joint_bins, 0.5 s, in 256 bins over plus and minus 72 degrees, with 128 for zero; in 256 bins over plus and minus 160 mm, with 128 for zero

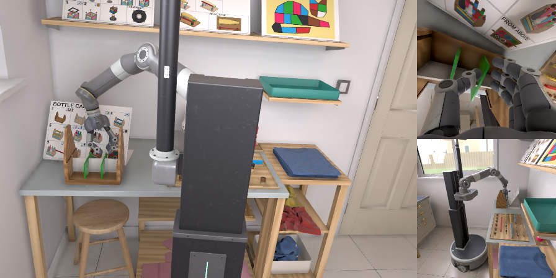R joints -42 68 23 62 -55 77 112, 483 509 118, 3 -22 -97, 45 -87 21, 20, tips 0 -22 176, 30 20 178, 0 21 178, -30 20 178. Torso joints 845. Base. Camera -971 51 814, 92 -2 -38, 1 -100 9

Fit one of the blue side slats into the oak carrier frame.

142 122 131 126 126 136 87 34 128 128 128 128 128 128 128 128 128 128 128 128 128 128 128 128
